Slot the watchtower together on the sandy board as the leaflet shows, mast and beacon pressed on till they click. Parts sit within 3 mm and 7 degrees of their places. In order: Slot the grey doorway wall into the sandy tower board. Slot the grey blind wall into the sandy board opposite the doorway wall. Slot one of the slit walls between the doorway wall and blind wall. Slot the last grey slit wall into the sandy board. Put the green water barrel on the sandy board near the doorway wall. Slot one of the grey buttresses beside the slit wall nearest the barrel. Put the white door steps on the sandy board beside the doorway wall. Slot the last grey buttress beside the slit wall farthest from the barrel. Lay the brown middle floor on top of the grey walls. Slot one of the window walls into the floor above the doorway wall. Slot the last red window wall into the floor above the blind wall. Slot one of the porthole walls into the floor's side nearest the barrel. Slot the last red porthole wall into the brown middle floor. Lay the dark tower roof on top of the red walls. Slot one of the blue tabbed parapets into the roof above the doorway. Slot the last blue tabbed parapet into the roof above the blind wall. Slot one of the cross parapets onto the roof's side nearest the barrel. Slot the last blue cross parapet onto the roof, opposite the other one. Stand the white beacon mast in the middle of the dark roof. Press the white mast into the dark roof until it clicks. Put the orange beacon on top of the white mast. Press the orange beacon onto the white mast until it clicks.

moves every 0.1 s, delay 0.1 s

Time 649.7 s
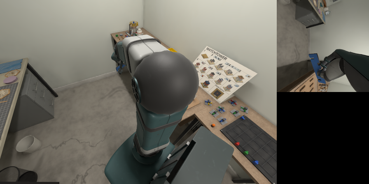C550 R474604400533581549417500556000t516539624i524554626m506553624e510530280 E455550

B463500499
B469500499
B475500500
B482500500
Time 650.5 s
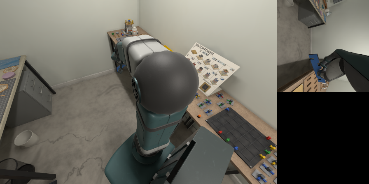C550 R474604400533581549417500556000t515539624i524553625m506553625e508530282 E455550

B500500466
R501500500 B500500453
R501500500 B500500442
B500500434
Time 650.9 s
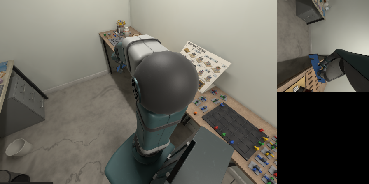C550 R474604400533581549417500556000t515539624i524553625m506553625e508530282 E455550

R501500501 B500500429
B500500427
B500500428
R500500500500500500500 B500500432
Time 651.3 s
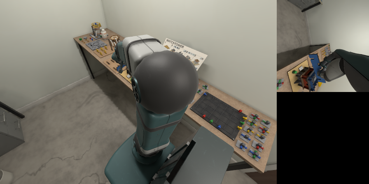C550 R474604400533581549417500556000t515539624i524553625m506553625e508530282 E455550

B500500439
Ri498494498 B500500448
R500500499 B500500460
B500500473
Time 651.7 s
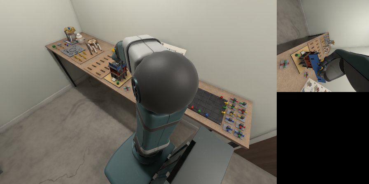C550 R474604400533581549417500556000t515539623i524554625m506553625e508530282 E455550

R499499500 B500500488
R499499500
hold
hold
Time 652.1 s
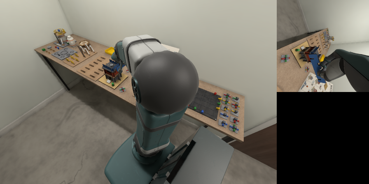C550 R474604400533581549417500556000t515539623i524554625m506553625e508530281 E455550

hold
R492505510500499500500
R483510522500499501500
R476515532500499501500
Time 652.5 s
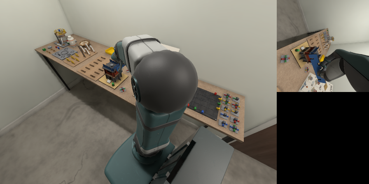C550 R472604402532581549417500555000t515539623i524554625m506553625e507530284 E455550

R472517537500498502500
R469517539501498502500t500515494i498492497m499492496
R468518540501498502500t501517493i498491496
R468518540501498502500t501520492i498490496m499490495
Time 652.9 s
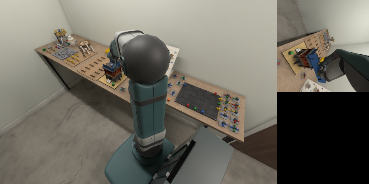C550 R461611417530582549416498553000t515539623i524554625m506553625e501533302 E455550

R468518540
R468517540501499502500i498491496
R467518540501499502500
R467518540501499502500
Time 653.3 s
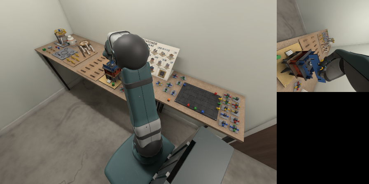C550 R446620437526582550415496552000t515540623i525553625m505553625e490543325 E455550

R468518539501499502500
R470517537501499502500
R473516532
R482514520
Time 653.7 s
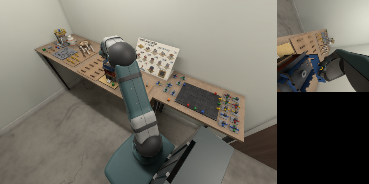C550 R435627452524583550414494551000t515540623i525553625m505553625e483554337 E455550

R492512508501500501500
R498507501t501516493i497493497m500492495
Rt501512495i498494498m500493496
R499500500
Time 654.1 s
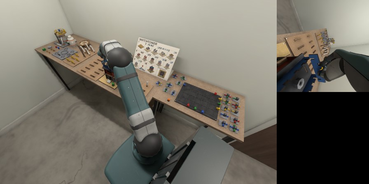C550 R430632457523583551414493551000t515540623i524553625m505553625e480561343 E455550

hold
hold
hold
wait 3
R501501499500498497500
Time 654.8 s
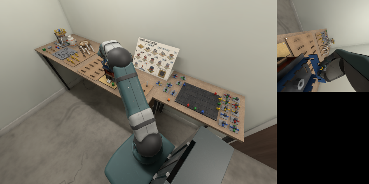C550 R430632457523583551414493550000t515539623i524553625m506553625e480561343 E455550

R502502499500496495500
R502503499500497496500
R501503499
R501503500
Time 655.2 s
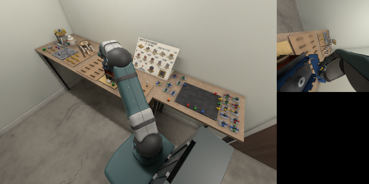C550 R430633457525581552412497547000t515539623i524553625m506553625e480561343 E455550

R500503500
R500505500
R500505500
R500504500
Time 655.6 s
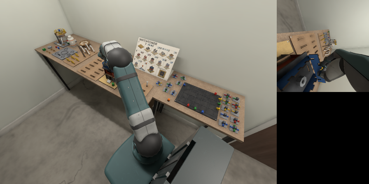C550 R431635457525581552412497547000t515539623i524553625m506553625e480561343 E455550

hold
hold
hold
R500501501501500500500
R500502502502500501500
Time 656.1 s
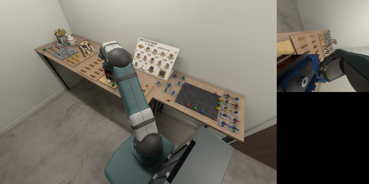C550 R431636457525582552412497547000t515539623i524553625m506553625e480562343 E455550

R499502502
R499502501
hold
hold
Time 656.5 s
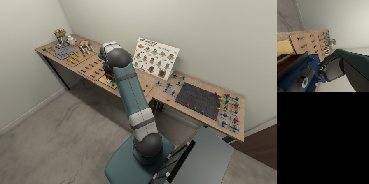C550 R430637457525581553412496547000t515539623i524553625m506553625e479562344 E455550

hold
hold
hold
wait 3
R500500500500501501500
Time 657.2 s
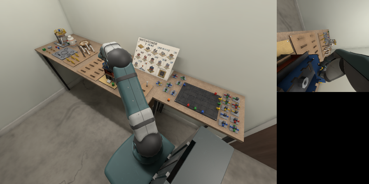C550 R430637457525581553412496547000t515539623i524553625m506553625e479562344 E455550

R500500501501502503500
hold
R500501500
R500502500
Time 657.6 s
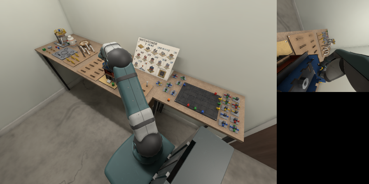C550 R430637458523581554413493549000t515539623i524553625m506553625e479562344 E455550

R500503500
R500503500
R500503500t502513496i498493497m500494497
R500503500t502514495m500493497
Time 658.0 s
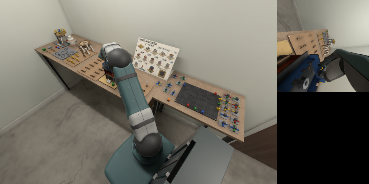C550 R430638458523581554413493549000t515539623i524553625m506553625e479562344 E455550

R500502501t502513496m500494497
R500502500
R501502500
R500502500
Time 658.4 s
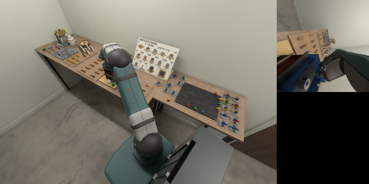C550 R430638458523581554413493549000t515539624i524553625m506553625e479562344 E455550

R500503500t502515494i498492497m499492496
Rt502518493i497491496m499491495
Rt502516494i498492497m499492496
Rt502513495i498493497m500493496
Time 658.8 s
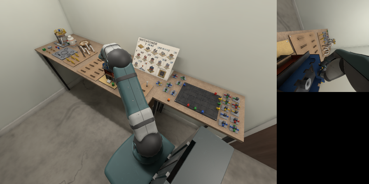C550 R430639458523581554413493549000t515539624i524553625m506553625e479563344 E455550

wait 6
R500500501
hold
R501501501
hold
R501502500
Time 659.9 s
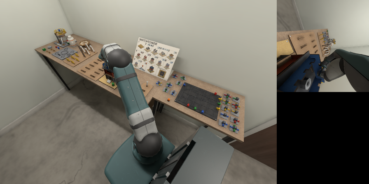C550 R430639458523581554413493549000t515539624i523553625m507553625e479563344 E455550

hold
R500502500
Rt502515494i498492497m498492496
Rt503518493i498491497m498491495
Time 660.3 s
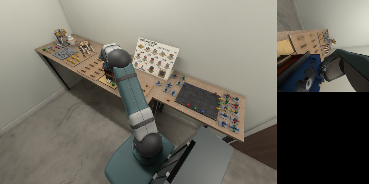C550 R430640458523581554413493549000t515539624i523553625m507553625e479563345 E455550

Rt503520492i498490496m499490495
hold
hold
hold
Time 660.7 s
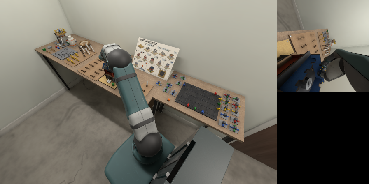C550 R430640458523581554413493549000t515540624i524553625m507553625e479563345 E455550

hold
Rm498489494
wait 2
Rt503517493i498492497m498491495
R500500501t502513495i498494498m498492496
hold
R499500502
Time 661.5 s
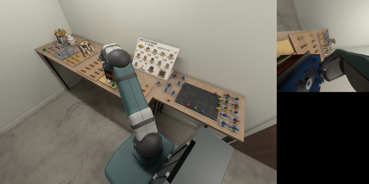C550 R430640458523581554413493549000t515539624i524553625m507553625e479563345 E455550

Rm499493496
R500501501
hold
R501501500
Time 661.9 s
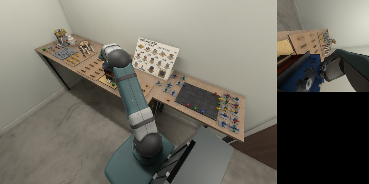C550 R430640459523581554413493549000t515539624i523553625m506553625e479564345 E455550

R502502499
R502502499
Rt502514495i499493497
R500501501t502513495
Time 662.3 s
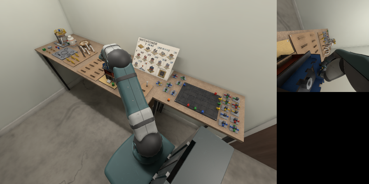C550 R430640458524581554413493549000t515539624i523553626m506553625e479563345 E455550

hold
hold
R500502499
R499503499t502515494
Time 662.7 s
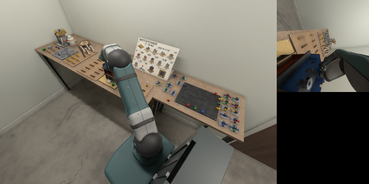C550 R430640458524581554413493549000t515539624i524553625m506553625e479563345 E455550

R499504499t502516494i498492497m500492496
R499505500t503519492i498491496m499491495
R499506500t503521491i497490495m499490494
R500506501t503522490i497489495m499489494
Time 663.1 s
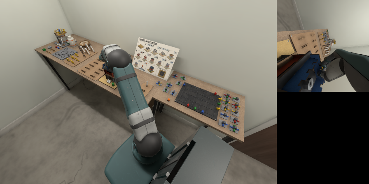C550 R430641458523581554413493549000t515539623i524553625m506553624e479564345 E455550

R500507501m500490495
R500507501
R500508501
hold
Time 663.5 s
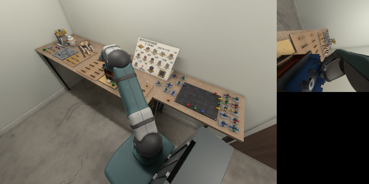C550 R430642459523581554413492548000t514540623i523553625m506553624e479564346 E455550

hold
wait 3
R500507501
hold
R500506500
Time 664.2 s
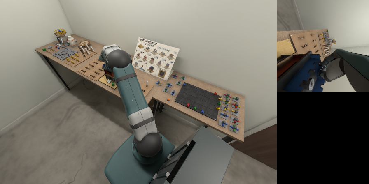C550 R430642458523581554413492548000t514540623i523553625m507553624e479564346 E455550

R499504500
R499503499
R498503498
hold
R499504499
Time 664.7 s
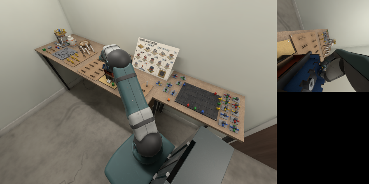C550 R430642458523581554413493548000t515540623i523553625m507553624e479564345 E455550

R500506500t505522491m499489494
R500507500
R500508501
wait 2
Rm497488494
hold
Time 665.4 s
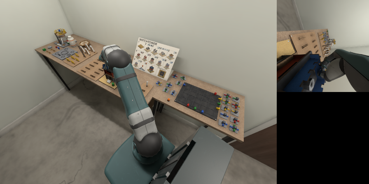C550 R430642458523581554413492548000t515540623i523553625m508553624e478564346 E455550

hold
Ri498490496m501490495
hold
R500506500t506526488i497488495m501489494
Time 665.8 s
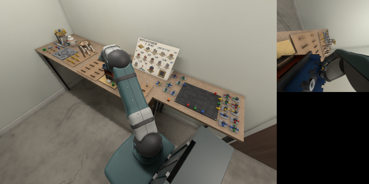C550 R430642458523581554413492548000t514540623i524553625m505553624e478564346 E455550

R499504499m499487493
R499502498i497487494m498486492
R498501498
R498501498t506526487m496485491
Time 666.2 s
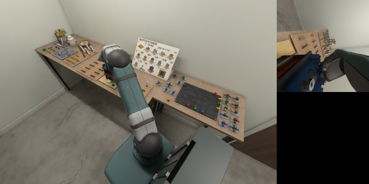C550 R430642457523581554413493548000t515540623i523553625m509553624e479564345 E455550

Rm499487492
R500502499
R500504500
R501507501m496485491
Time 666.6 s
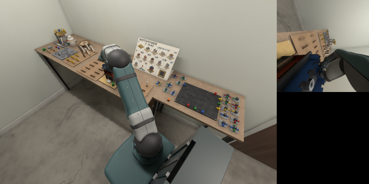C550 R429642457523581554413493548000t515540623i524553625m509553624e478564345 E455550

R501509502
R501511502
hold
hold
